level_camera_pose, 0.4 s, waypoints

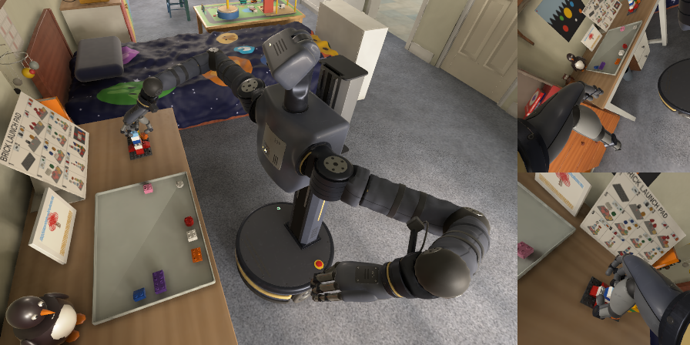R -485 771 902, -1 100 0, -92 -1 -39, 27, tips 16 18 107, 16 77 109, 7 43 74, -10 40 66, -22 39 59. L 194 618 222, 0 100 0, 96 0 -27, 96, tips 15 12 123, 21 -106 124, 4 -106 125, -13 -107 122, -28 -104 102. Base. Camera 902, 1 74 67, 100 -2 0
R379693475499600500408499461027t500500500i500500500m500500500r500500500l500500500 L549654305500600500596500473096t500500500i500500500m500500500r500500500l500500500 B500500500

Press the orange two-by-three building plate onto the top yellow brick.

R392695454499600500408499460014t501510500i501492499l500500499 L549655305500600500596500473096 B501500500
